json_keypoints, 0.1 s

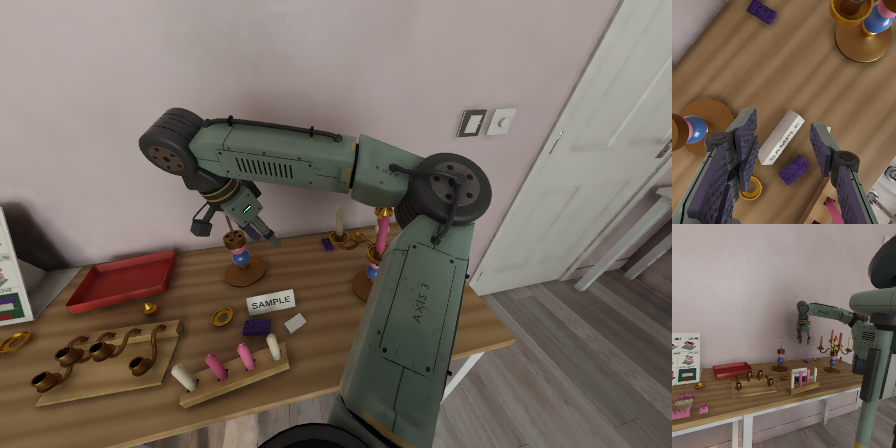R 657 49 240, 23 -30 -93, -79 -61 0, 47. Base. Camera 241 -19 562, 78 -18 -59, -22 -98 0
{"arm": {"points": [629.2, 85.1, 351.4, 683.9, 69.9, 240.4, 630.7, 28.6, 240.3]}, "base": [0.0, 0.0, 0.000]}

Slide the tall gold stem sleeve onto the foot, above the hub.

{"arm": {"points": [629.3, 85.2, 351.7, 683.9, 70.1, 240.7, 630.7, 28.8, 240.6]}, "base": [17.9, -30.5, 0.000]}
